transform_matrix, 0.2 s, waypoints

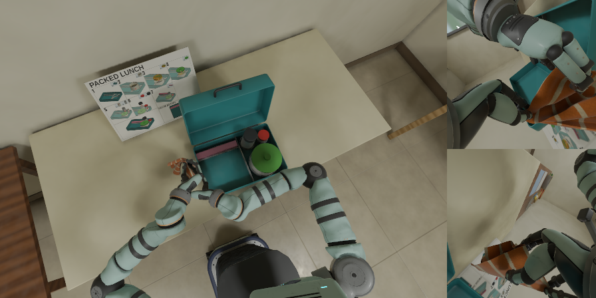R 550 102 950, 94 0 -34, 0 100 0, 44, tips 12 11 104, 18 67 106, 3 68 105. L 583 103 1040, 94 0 -35, -1 100 -1, 0, tips 13 -30 105, 18 -41 105, 3 -42 105. Base. Camera 359 97 1823, 28 -15 -95, -35 -94 5
right matrix: -0.342 -0.005 0.940 0.550 -0.003 1.000 0.004 0.102 -0.940 -0.002 -0.342 0.950; gripper: 0.044; thumb: 0.012 0.011 0.104; index: 0.018 0.067 0.106; middle: 0.003 0.068 0.105
left matrix: -0.346 -0.007 0.938 0.583 -0.010 1.000 0.004 0.103 -0.938 -0.008 -0.346 1.040; gripper: 0.000; thumb: 0.013 -0.030 0.105; index: 0.018 -0.041 0.105; middle: 0.003 -0.042 0.105
base: 0.000 0.000 0.000

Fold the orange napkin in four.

right matrix: -0.356 -0.005 0.935 0.550 -0.001 1.000 0.005 0.102 -0.935 0.000 -0.356 0.950; index: 0.018 0.068 0.105
left matrix: -0.358 -0.008 0.934 0.583 -0.012 1.000 0.004 0.103 -0.934 -0.010 -0.358 1.040; thumb: 0.013 -0.043 0.100; index: 0.017 -0.034 0.103; middle: 0.004 -0.038 0.103
base: 0.000 0.001 0.000
